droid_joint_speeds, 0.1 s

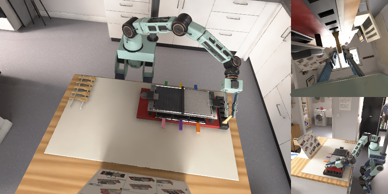R joints -64 61 6 55 -79 61 -73, 543 611 127, 90 1 -43, -1 100 0, 23. Torso joints 354. Base. Camera 1040 194 892, -57 -4 -82, -13 99 4

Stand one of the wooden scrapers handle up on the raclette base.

[0.00, 0.01, 0.00, -0.01, 0.00, 0.00, 0.00, 0.83, 0.000, 0.000, 0.000, 0.00]
